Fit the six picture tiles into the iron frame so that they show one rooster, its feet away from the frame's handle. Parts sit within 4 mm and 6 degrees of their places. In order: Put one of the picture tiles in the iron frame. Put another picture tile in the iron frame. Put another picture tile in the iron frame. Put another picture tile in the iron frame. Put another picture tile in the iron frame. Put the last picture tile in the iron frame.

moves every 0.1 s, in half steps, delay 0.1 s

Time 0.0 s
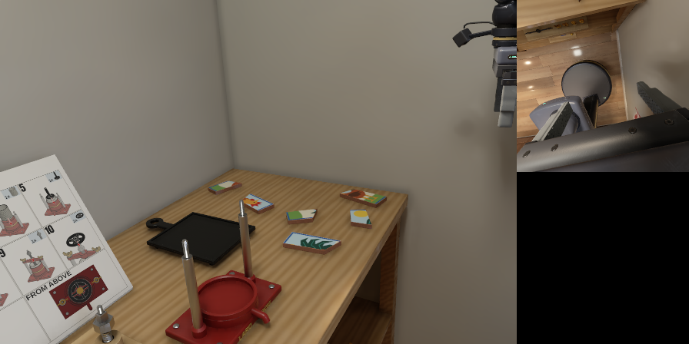C521 R609553431500600500543500590110e628488350

hold
R496506499
R487518498
R472538494500498500500
R458558489500496500500
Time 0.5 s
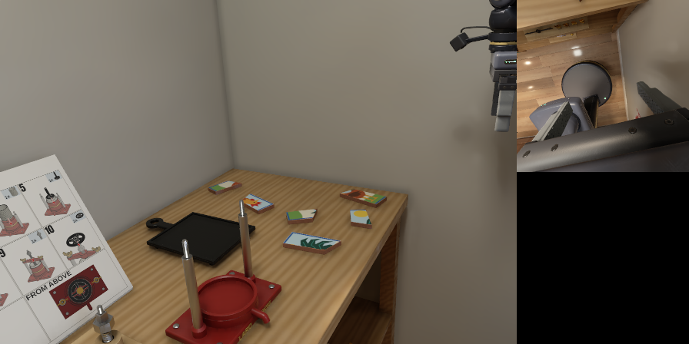C521 R607556431500600500543500590110e628488350

R445580484500494500500
R435596480500492500500
R434598479500494500500
R435594480502494501500
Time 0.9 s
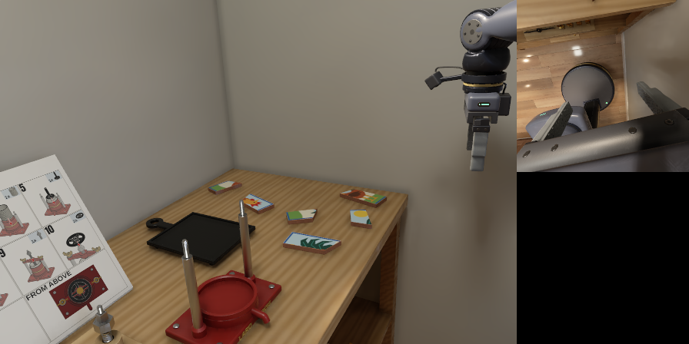C521 R595574427501600500539500592110e626488353

R443578486
R453560493499498502500
R464542498499498502500
R476528500
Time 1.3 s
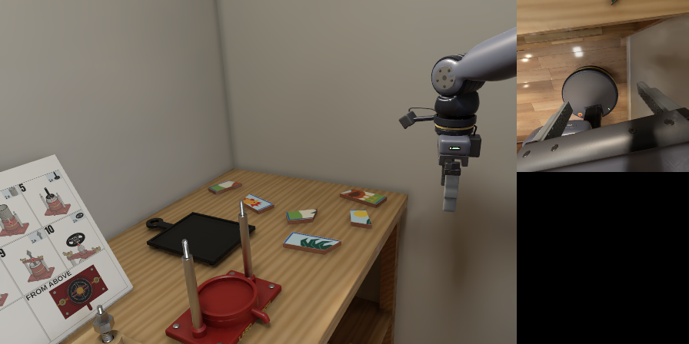C521 R583590425501600500536500593110e620490361

R487514498
hold
hold
hold
hold
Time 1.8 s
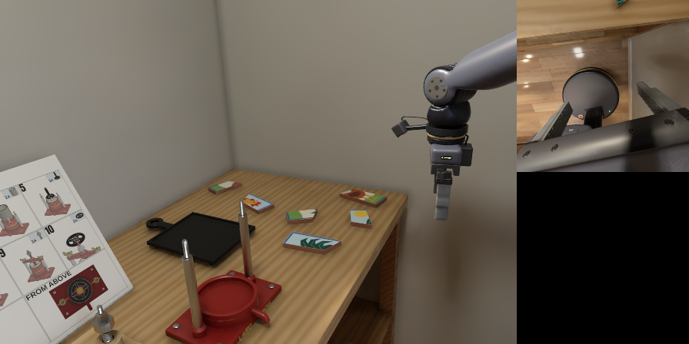C521 R581593425500600500536500593110e618490363

R500500500 B501499499
B507496497
B518491492
B531484486
B541478480
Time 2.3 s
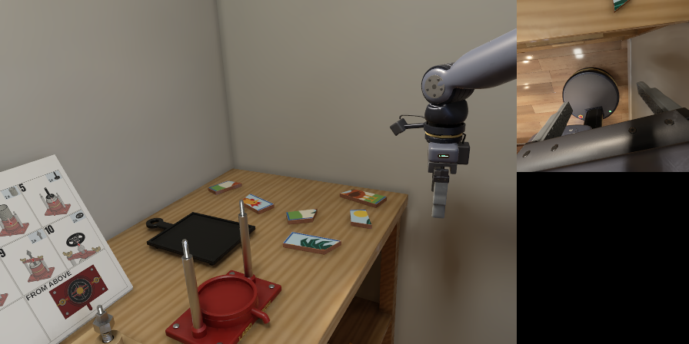C521 R580593428500600500537500593110e616490367

B547474477
B551471475
B554470474
B554471474
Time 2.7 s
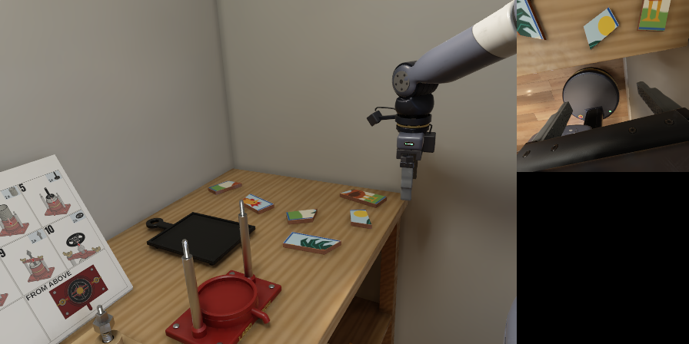C521 R573593451500600500543500590110e605490387

B549473476
B542477480
B532483485
B520490490
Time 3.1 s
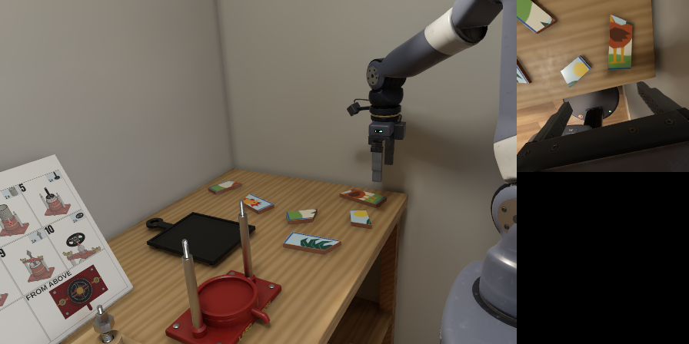C521 R567593476500600500549500587110e595490410

B509495496
hold
hold
hold
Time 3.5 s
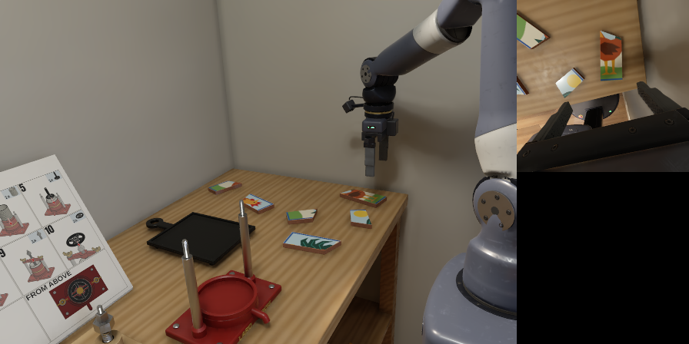C521 R566593482500600500551500586110e593490415

hold
hold
hold
R498508508500502500464
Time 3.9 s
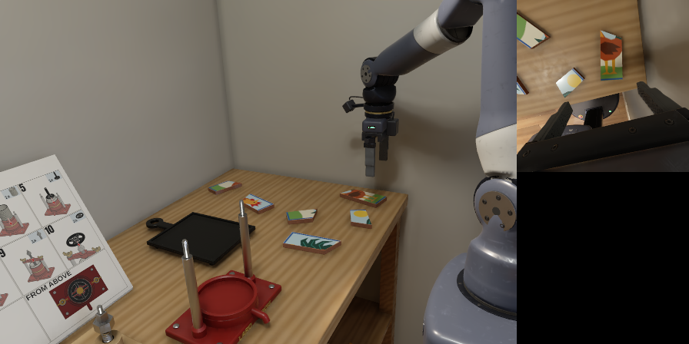C521 R566593482500600500551500586110e593490415

R494520521500508500500
R488534541500518500500
R482544554500528500500
R484554546500528500500
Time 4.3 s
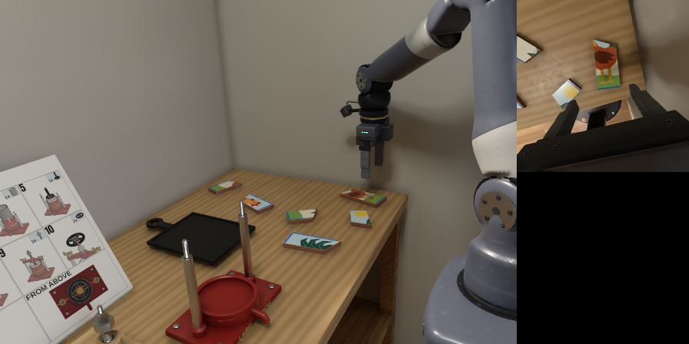C521 R564598488500600500559500581081e590492421

R488556528502522501500
R496546513502514501500
R499532502
R501514498
